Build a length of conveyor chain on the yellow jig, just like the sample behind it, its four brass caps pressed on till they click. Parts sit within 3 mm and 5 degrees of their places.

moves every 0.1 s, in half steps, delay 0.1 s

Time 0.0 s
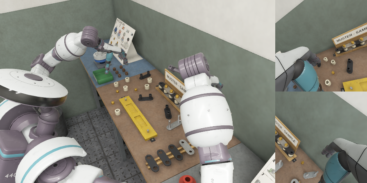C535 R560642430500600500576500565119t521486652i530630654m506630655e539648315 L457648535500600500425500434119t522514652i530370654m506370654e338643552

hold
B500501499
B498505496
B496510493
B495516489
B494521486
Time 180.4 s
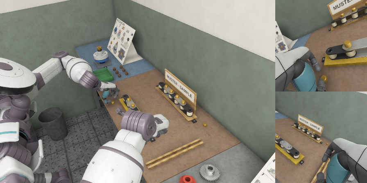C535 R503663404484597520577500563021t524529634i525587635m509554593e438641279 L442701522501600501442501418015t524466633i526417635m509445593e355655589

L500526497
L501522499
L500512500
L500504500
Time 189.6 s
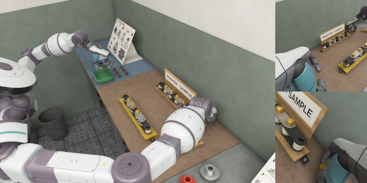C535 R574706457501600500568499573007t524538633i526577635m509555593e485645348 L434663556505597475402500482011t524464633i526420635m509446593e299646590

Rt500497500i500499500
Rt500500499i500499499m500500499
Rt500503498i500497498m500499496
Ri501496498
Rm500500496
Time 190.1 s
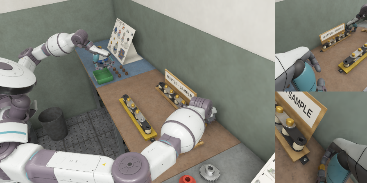C535 R574706457501600500568499573007t524538633i527575635m509554591e485644348 L434663556505597475402500482011t524464633i526420635m509446593e299646590

R494490500t501505498i501495498m500500496
R486474501500502500500m500500496
R465458503500506500500m500500496
R435452503499510501500i500495498m500500496
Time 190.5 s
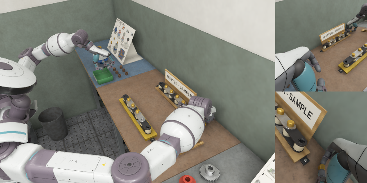C535 R573705457501600500568499573005t524538632i527574635m509554587e485643347 L434663556505597475402500482011t524464633i526420635m509446593e299646590

R410454507499512501500t500505499m500500496e483462454
R397462506500514500500m500500496e481462453
R393468507500514500500e483466460
R393472507500514503500i501495498m500501498
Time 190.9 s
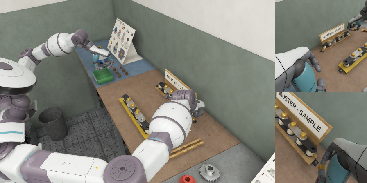C535 R555695458501600500575499566005t524539633i527574635m509554581e481636338 L434663556505597475402500482011t524464633i526420635m509446593e299645590

R391478506500516503500
R391474509499516501500
R390474507499514501500
R389476509499514501500e494474497
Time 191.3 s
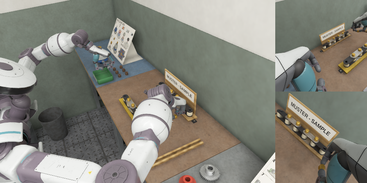C535 R532689460501600501582499557005t524539633i527574635m509555579e478631332 L434663556505597475402500482011t524464633i526420635m509446593e299646590

R389480509500514503500e496474502
R389482509497514503500e499472510
R393490507497514503500e502478513
R398500510499512501500e505484521
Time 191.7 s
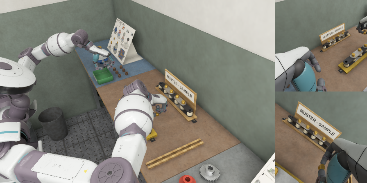C535 R508684461501600501587499548006t524539633i527574635m509555579e477626331 L434663556505597475402500482011t524464633i526420635m509446593e299646590

R420512508499510501500e507488522
R451524503e508504518
R479524502499502501500e506510511
Re503506506
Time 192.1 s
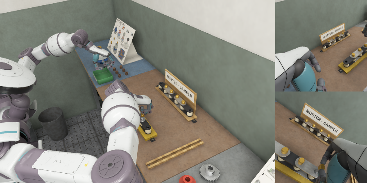C535 R491686463501600500591499542006t524539633i527574635m509555579e478625335 L434663556505597475402501482011t524464633i526420635m509446593e299645590

R500504500
R500500500499500501500
hold
hold
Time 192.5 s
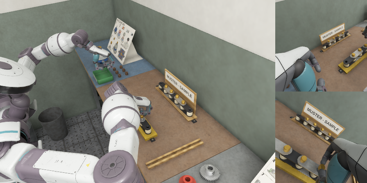C535 R491688463501600500591500542006t524539633i527574635m509555579e479626336 L434663556505597475402500482011t524464633i526420635m509446593e299645590

hold
R501500501
R503502503499502501500
R503508503
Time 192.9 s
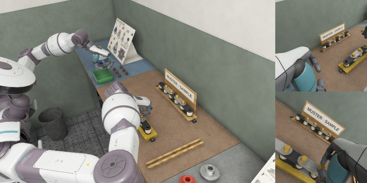C535 R491688463500600499591500542006t524539633i527574635m509555579e479625336 L434663556505597475402500482011t524464633i526420635m509446593e299645590

R503514500
R501516499
R500514500
R500508500
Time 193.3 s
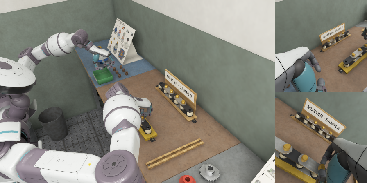C535 R491691463500600499591501541005t524539633i527574635m509555579e479627337 L434663556505597475402500482011t524464633i526420635m509446593e299645590

R500504500
hold
hold
hold
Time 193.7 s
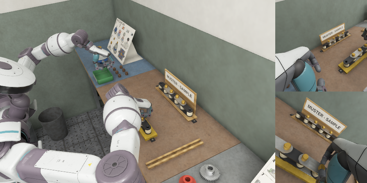C535 R491692463500600499591501541005t524539633i527574635m509555579e480627337 L434663556505597475402500482011t524464633i526420635m509446593e299645590

Rt500503499i500497499
Rt499500500i500499500
Rt500499500i500501500
hold
Rt500499500i500501500
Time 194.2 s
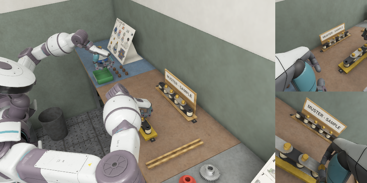C535 R491692463500600499591501541007t523537633i527575635m509555579e480627337 L434663556505597475402500482011t524464633i526420635m509446593e299645590

Rt500499500i500501500
Rt501497500i500503500
hold
Rt500499500i499503500m500499503
Rt500501500m500500507
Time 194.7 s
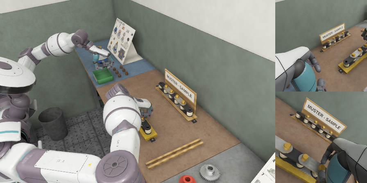C535 R491692463500600499591501541012t524535633i527578635m509555579e480627337 L434663556505597475402500482011t524464633i526420635m509446593e299645590

R500494500t500502500i500502500m500499510
R500482500i500501500m500500508
R500472500m500500506
R500466500m500500504e494476500
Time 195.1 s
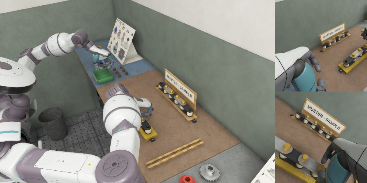C535 R491690463500600499591501541011t524536633i526580635m509554589e479627337 L434663556505597475402500482011t524464633i526420635m509446593e299645590

R500474500e496482499
R500486500
hold
hold
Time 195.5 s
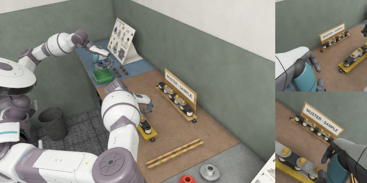C535 R491685463500600499591501541011t524536633i526580635m509554592e479624336 L434663556505597475402500482011t524464633i526420635m509446593e299646590

hold
Rt500503500i500496500
Rt500504500i501495500
Rt500504500i501495500
Rt500503500i501495500
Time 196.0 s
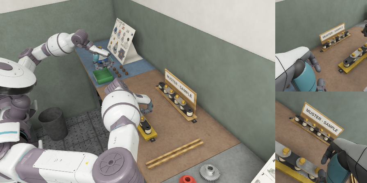C535 R491685463500600499591501541007t524538633i526577636m509554593e479624336 L434663556505597475402500482011t524464633i526420635m509446593e299646590

Rt500502500i500495500
Rt500503500i500495500
Rt500503500i501495500
Rt500504500i501495500
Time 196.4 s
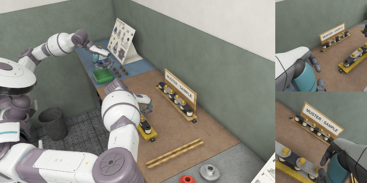C535 R491685463500600499591501541000t524542633i527571636m509554593e479624336 L434663556505597475402500482011t524464633i526420635m509446593e299646590

Rt500504500i501496500
Rt500504500i500497500
R499506499t500504500
R497514497501500499500t500504500
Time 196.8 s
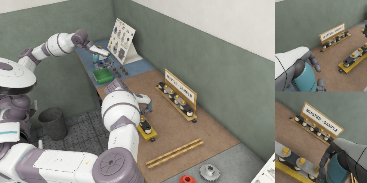C535 R491685463500600499591501541000t524546633i528566636m509554593e479624336 L434663556505597475402500482011t524464633i526420635m509446593e299646590

R497524497t500501500
R499528499t500502498i500497498m500500498
R500530500m500500497
R497534500t501505497i501495498m500500496
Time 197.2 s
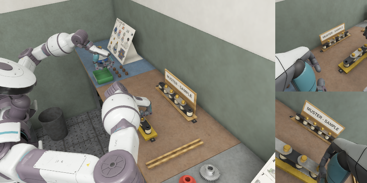C535 R491689463501600500591500541000t524548633i528565635m509554592e479626336 L434663556505597475402500482011t524464633i526420635m509446593e299646590

R497538500t502513494i502489494m500500496
R499538499499498501500t504519490i504483490m500500496
R500518500t503520490i503482490m500500496
R500486503m500500496e497480503
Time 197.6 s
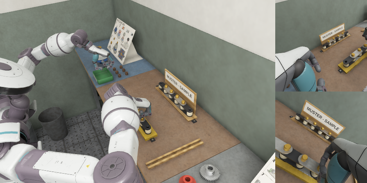C535 R491690463501600501591498541000t524549630i529563632m509554587e479627336 L434662556505597475402501482011t524464633i526420635m509446593e299646590

R490470523m500500496
R471466561m500500496
R463486575t504519489
R471512561i503484489m500501498
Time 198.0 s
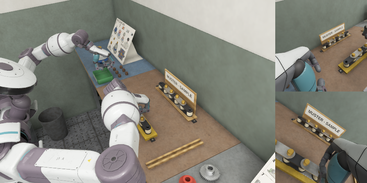C535 R488686468500600500591500541000t523550632i529563634m509554582e480623342 L434663556505597475402500482011t524464633i526420635m509446593e299646590

R486528533m500502498
R496530510
R500530500
R499532499t504516491i503486491m500501497e503510500
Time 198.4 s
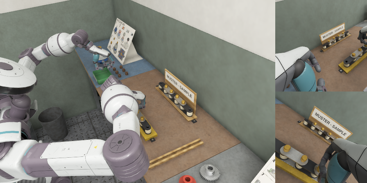C535 R484689477501600500591500541000t523550632i529563634m509556579e483624352 L434663556505597475402500482011t524464633i526420635m509446593e299646590

R500538497t504519489i503483489m500500498
R500536497m500500499
R501520499m500500501
R500488500m500500501
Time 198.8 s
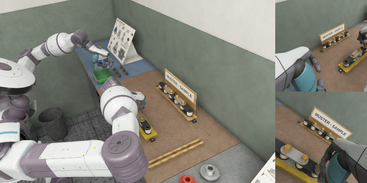C535 R484690477501600501591498541000t523550631i529563633m509556577e483624352 L433663556505597475402501482011t524464633i526420635m509446593e299646590

R490470523
R471468561t504520489
R463488575e509480585
R471512561t504518489i503483489m500500501e507494569
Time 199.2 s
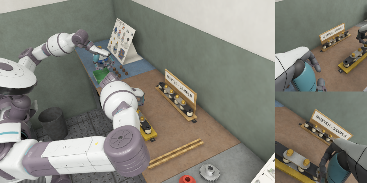C535 R482686482500600500591500541000t523550632i529563634m509556578e484621358 L434663556505597475402500482011t524464633i526420635m509446593e299646590

R487526534t504516491i503485491m500499501e506504538
R496532510m500499502
R500528500
R500532497t504518490i503484490m500500499
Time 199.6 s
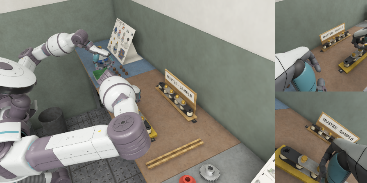C535 R478689492500600499591500542000t523550633i528563634m509556579e485621369 L434663557505597475402500482011t524464633i526420635m509446593e299646590

R501538496t505520488i504482488
R503538497
R501520499
R500490500
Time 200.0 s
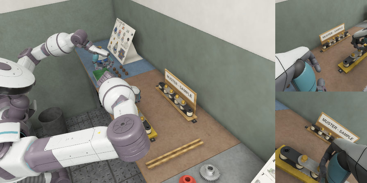C535 R478690492501600501591498541000t523550632i528563633m509555578e485622369 L434662556505597475402501482011t524464633i526420635m509446593e299645590

R490472523
R470466559
R462484574t504518489i503483489e498482579
R470512559m500500501e498494564
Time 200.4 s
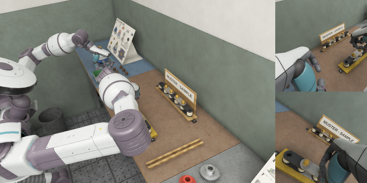C535 R475685497500600500591500541000t523550632i528563634m509555578e485620375 L435663556505597475402500482011t524464633i526420635m509446593e299646590

R486528533i503484489
R496532510t504517490i503484490
R501530499
R500532497t505520488i504483488m500501499
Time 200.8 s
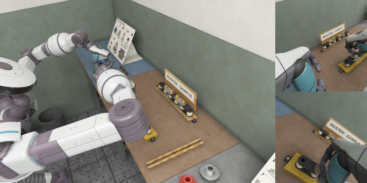C535 R471689506501600500591500541000t523550632i529563634m509555579e485620386 L434663556505597475402500482011t524464633i526420635m509446593e299645590

R501538499
R503538497t505520489
R503524497i504482489
R503502497497500503500
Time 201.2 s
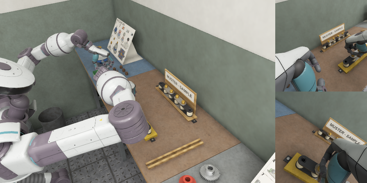C535 R471690506501600501591498541000t523550631i528564633m509556578e485621385 L434662556505597475402501482011t524464633i526420635m509446593e299645590

R503478497
R501452499
R499448499t505518489i504483489
R499472499t504517490i503484490m500499501
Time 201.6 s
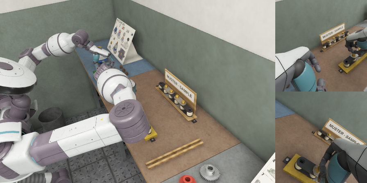C535 R471687506500600500591500542000t523551632i528563634m509556578e485619385 L435663556505597475402500482011t524464633i526420635m509446593e299646590

R500494500
hold
Rt504516491i503485491m500500501
Rt504515491i503487491
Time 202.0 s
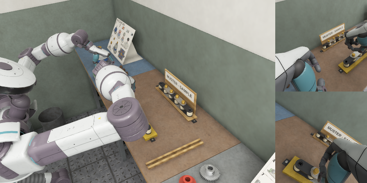C535 R471682505500600500591500541000t523550632i529563634m509556579e484617384 L434663556505597475402501482011t524464633i526420635m509446593e299645590

Rt503511493i502490493m500501498
R504498487500498500500t503507494i502495495m500500499
R510496468501498501500t502493500i500509500m500500502e501496457
R522490441504496501500t501481500i498522502m500499509e501500422
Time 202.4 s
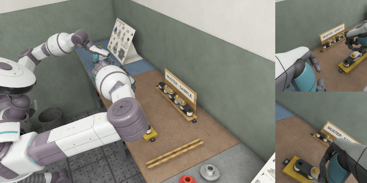C535 R471682505500600500591500542000t523550632i529563634m509556578e484617383 L434663556505597475402500482011t524464633i526420635m509446593e299645590

R529484415506494503500t500476502i498525503m500497511e500510388
R533480400507492504500i497518501m500498510e493514366
R534480392506492505500m500500507e484516358
R535482391506492505500t500498500e474520360
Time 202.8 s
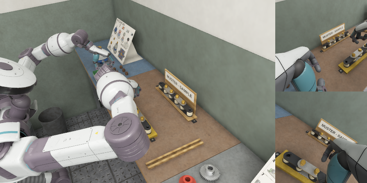C535 R476678489499600504589499546023t524528633i527588636m509553590e484618361 L434663556505597475402501482011t524464633i526420635m509446593e299646590

R535482394506492505500i499500500m500501501e467526356
R535482394506492505500t501501500i500499500e459530362
R535482391506492505500e449530366
R535482391506494505500t500501500i500499500e442530374
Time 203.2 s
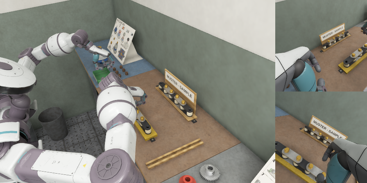C535 R484674466495599509586500551026t524526633i525590635m509554593e477624331 L434663556505597475402501482011t524464633i526420635m509446593e299646590

R535480394506494505500e437528382
R535480394506492505500t500501500i500499500e432528391
R535480394506492505500
R535482394506492505500
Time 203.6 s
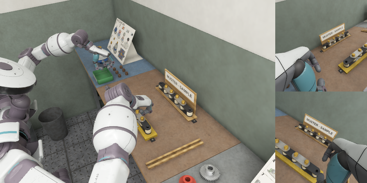C535 R491670443491599513583500556024t524527633i525589635m509554593e463630305 L434663556505597475402501482011t524464633i526420635m509446593e299646590

R537482392506492505500
R535482394506492505500
R534482395506492505500
R530484408504494504500
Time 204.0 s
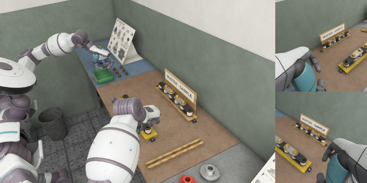C535 R497667423487598517580500560024t524527633i525589635m509554593e448638287 L434663556505597475402501482011t524464633i526420635m509446593e299646590

R525488428504496504500
R515492457
hold
R501500499
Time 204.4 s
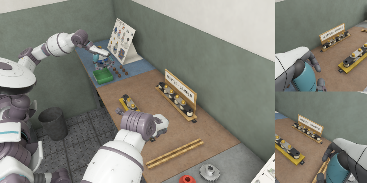C535 R503663404484596521577500563024t524527633i525589635m509554593e438641279 L434663556505597475402501482011t524464633i526420635m509446593e299646590

hold
hold
hold
hold
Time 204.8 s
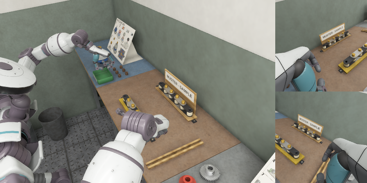C535 R503663404484597520578500563024t524527633i525589635m509554593e438641279 L434663556505597475402500482011t524464633i526420635m509446593e299646590

hold
hold
hold
hold
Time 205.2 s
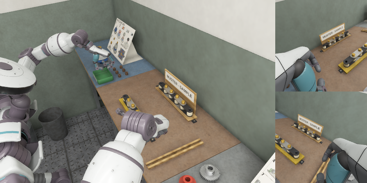C535 R503663404484597520578500563024t524527633i525589635m509554593e438641279 L434663556505597475402500482011t524464633i526420635m509446593e299646590

hold
hold
hold
hold
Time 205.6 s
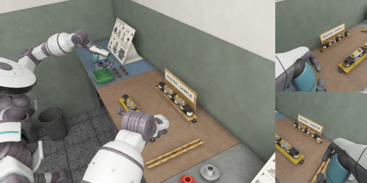C535 R503663404484597520578500563024t524527633i525589635m509554593e438641279 L434663556505597475402500482011t524464633i526420635m509446593e299646590

done
